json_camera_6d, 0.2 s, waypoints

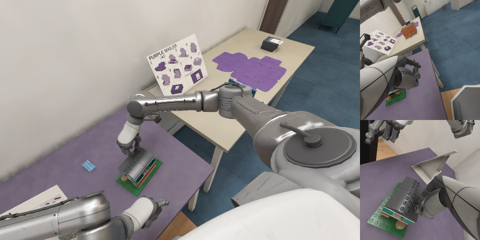R -201 137 748, -1 65 76, -57 62 -53, 0, tips 17 41 133, 17 61 134, 7 47 78, -11 44 71. L -91 336 572, 10 68 73, -46 68 -57, 0, tips 27 -85 102, 31 -119 131, 5 -43 71, -11 -40 63. Base. Camera 779, 0 -66 -75
{"right": {"position": [-0.201, 0.137, 0.748], "rotation": [0.821, 0.438, -0.366, -0.571, 0.623, -0.535], "gripper": 0.000, "thumb": [0.017, 0.041, 0.133], "index": [0.017, 0.061, 0.134], "middle": [0.007, 0.047, 0.078], "ring": [-0.011, 0.044, 0.071]}, "left": {"position": [-0.091, 0.336, 0.572], "rotation": [0.881, 0.280, -0.381, -0.462, 0.677, -0.573], "gripper": 0.000, "thumb": [0.027, -0.085, 0.102], "index": [0.031, -0.119, 0.131], "middle": [0.005, -0.043, 0.071], "ring": [-0.011, -0.040, 0.063]}, "base": [0.000, 0.000, 0.000]}

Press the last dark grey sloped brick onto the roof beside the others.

{"right": {"position": [-0.196, 0.150, 0.758], "rotation": [0.821, 0.433, -0.372, -0.571, 0.606, -0.554], "gripper": 0.015, "thumb": [0.015, 0.027, 0.136], "index": [0.016, 0.071, 0.136], "middle": [0.007, 0.047, 0.080], "ring": [-0.011, 0.044, 0.072]}, "left": {"position": [-0.091, 0.335, 0.573], "rotation": [0.882, 0.279, -0.381, -0.462, 0.676, -0.574], "gripper": 0.000, "thumb": [0.027, -0.086, 0.102], "index": [0.031, -0.119, 0.131], "middle": [0.005, -0.043, 0.069], "ring": [-0.011, -0.040, 0.063]}, "base": [0.000, 0.000, 0.000]}
